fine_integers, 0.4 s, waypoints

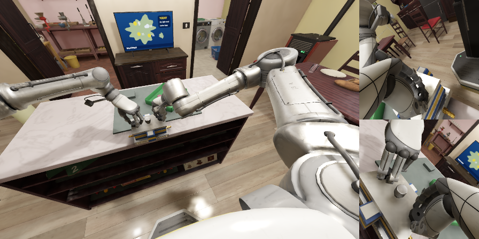R 593 -75 114, 0 0 -100, 92 39 0, 27, tips 15 29 134, 26 72 136, 7 72 135, -11 47 60. L 594 64 113, 0 -1 -100, 55 84 0, 26, tips 15 -30 134, 26 -72 135, 6 -72 135, -11 -47 60. Base. Head -19 46. Camera 132 -25 562, 66 -22 -72, -32 -95 0
59254,-7461,11436,17362,26127,-23,2705,1497,2857,13390,2639,7152,13612,725,7213,13522,-1068,4699,6031,59386,6371,11311,8961,30045,-105,2597,1516,-2960,13361,2561,-7159,13520,611,-7195,13529,-1075,-4700,6007,0,0,0,-3253,7981

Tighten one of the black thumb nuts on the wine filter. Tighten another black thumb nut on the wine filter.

59305,-7413,11399,24738,19308,69,1170,1394,3643,13193,2531,6405,13402,725,6813,13422,-1067,4706,6033,59604,6279,11312,18055,25672,2,1113,1418,-4272,13058,2444,-6283,13314,608,-6245,13210,-1073,-4705,6004,3,-10,1,-3240,7979
